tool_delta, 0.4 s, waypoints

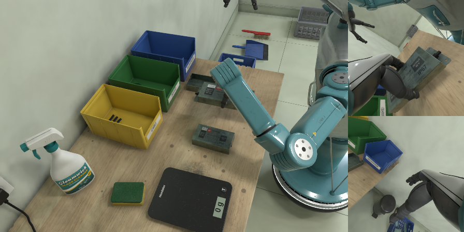R 206 577 1051, 0 100 0, -92 0 39, 96, tips 15 -12 123, 21 106 124, 4 106 125. L 113 716 691, -16 99 6, -38 0 -92, 72, tips 16 -4 125, 21 -92 127, 4 -90 125. Camera 1697, -8 76 65, 99 10 0

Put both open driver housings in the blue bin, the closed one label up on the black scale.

R500500500 L494600478491500450485t501455491i500518501m500518497
